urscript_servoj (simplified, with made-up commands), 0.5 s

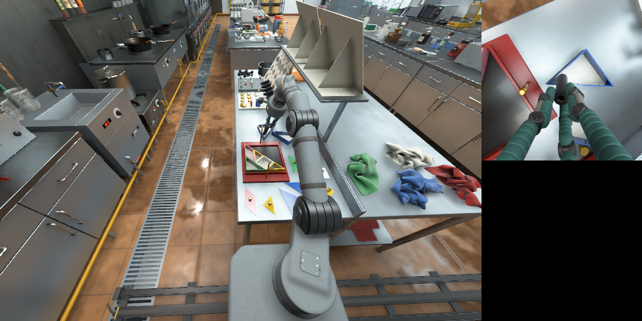R joints 22 -23 56 37 -17 80 53, 798 -19 937, 34 9 -94, 90 24 35, 22. Torso joints 679. Base. Camera 18 166 1511, 66 -2 -75, -3 -100 0
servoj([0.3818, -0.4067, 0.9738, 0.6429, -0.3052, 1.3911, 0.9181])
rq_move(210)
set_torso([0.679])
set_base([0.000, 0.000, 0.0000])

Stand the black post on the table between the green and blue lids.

servoj([0.3203, -0.3236, 0.9450, 0.5905, -0.3450, 1.5088, 0.8601])
rq_move(231)
